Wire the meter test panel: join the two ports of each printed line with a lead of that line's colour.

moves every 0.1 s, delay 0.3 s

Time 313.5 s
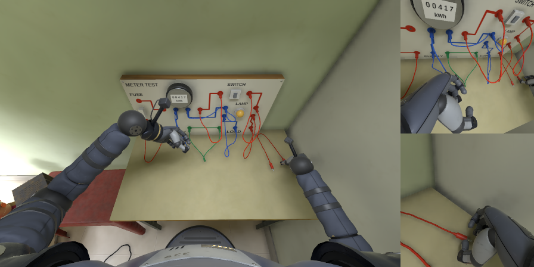C551 R609668340489593536595500531016t517525606i517569607m506543574r490540566l478539560e601621235 L489617326570563465500451413016t517475607i517430608m506457574r490460566l478460559e398609275 E500552

L498504494507509505500
L498503497505505503500
L499501498502503501500
L500500499
hold
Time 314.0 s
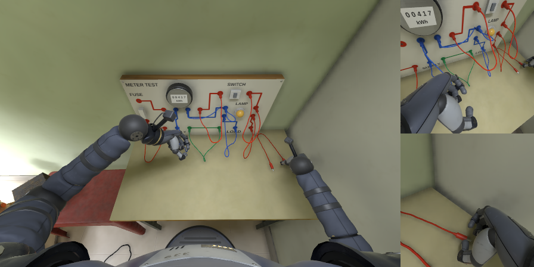C551 R609668340489593536595500531016t517525606i517569607m506543574r490540566l478539560e600621235 L487621322554576463486465407016t517475607i517430608m506457574r490460566l478460559e395607275 E500552

hold
R500504499t500504500i500495500
R500509499
R500513500
R500515500t500502500i500495500e499501501
R500513500t500502500
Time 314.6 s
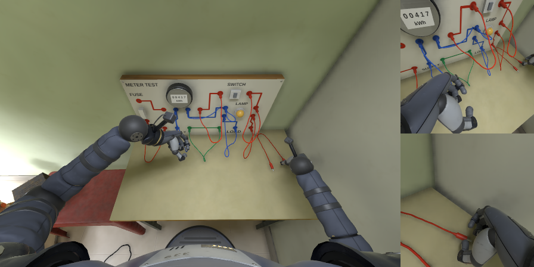C551 R609668340489593536595500531016t517525606i517569607m506543574r490540566l478539560e600622235 L487621322553576463485466407016t517475607i517430608m506457574r490460566l478460559e395606275 E500552

R501509500t500502500i500495500
R500504500t500503500i500495500
Rt500503500i501495500
Rt500504500i501495500
Rt500504500i500497500
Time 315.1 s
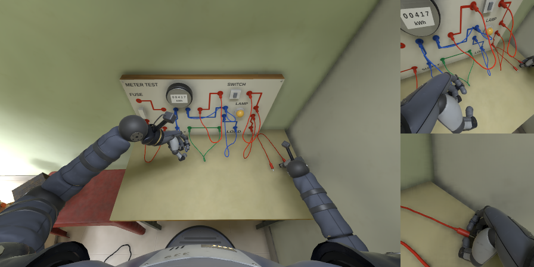C551 R609674340488593536595500531007t517530606i518562608m506543574r490540566l478539560e599622235 L487621322553576463485466407016t517475607i517430608m506457574r490460566l478460559e395606275 E500552

Rt500501499i500498499m500500499l501500499
Rt501504498i501495497m500500497r500501498l501500497
Rt501506496i502493495r500500497
Rm500500497
Rt500505498i501494498m500500497r500500497l501500497
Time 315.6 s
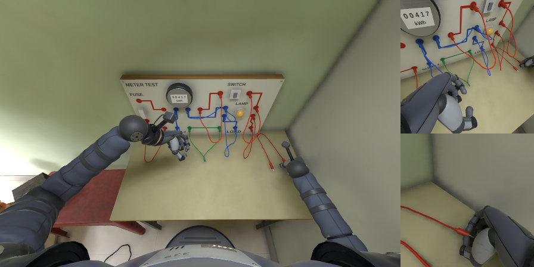C551 R609675340489593536595500531002t518533607i518557608m506543574r490540566l478539560e599622235 L487621322553576463485466407016t517475607i517430608m506457574r490460566l478460559e395606275 E500552

R500499500t500502500i500496499m500500497r500500497 L500500500500499500500
R500497500m500500497
R499491499501498499500m500500497r500501497l500501498
R497485497502496498500m500500497
R493479491504493497500m500501498
